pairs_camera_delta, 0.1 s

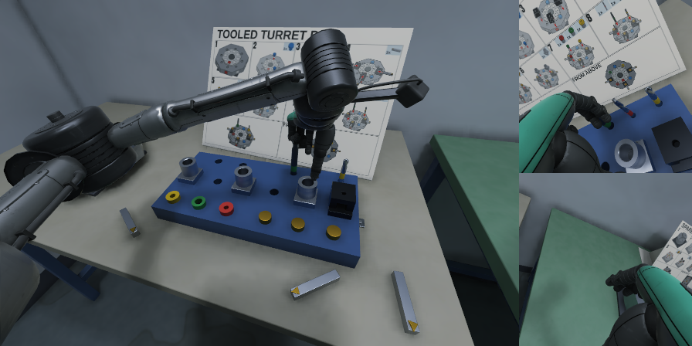R 475 -14 98, 4 76 65, 67 -50 55, 96, tips 15 -12 123, 21 106 124, 4 106 125, -13 107 122, -28 104 102. L 109 -26 438, 4 76 65, -13 64 -75, 64, tips 15 -7 125, 24 -86 126, 6 -86 126, -10 -41 66, -22 -39 60. Base. Head 17 32. Camera 382, -5 -76 -65

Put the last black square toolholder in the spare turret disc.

R: position x=+0 y=+1 z=+0 rotation rx=-0.1 ry=+0.0 rz=+0.0 | L: position x=+54 y=+18 z=-7 rotation rx=+0.4 ry=+6.6 rz=+5.0 grip=+1 thumb thumb_x=+0 thumb_y=+0 thumb_z=+0 index index_x=+0 index_y=+0 index_z=+0 middle middle_x=+0 middle_y=+0 middle_z=+0 ring ring_x=+0 ring_y=+0 ring_z=+0 little little_x=+0 little_y=+0 little_z=+0 | base forward=+0 left=+0 turn_left=+0.0
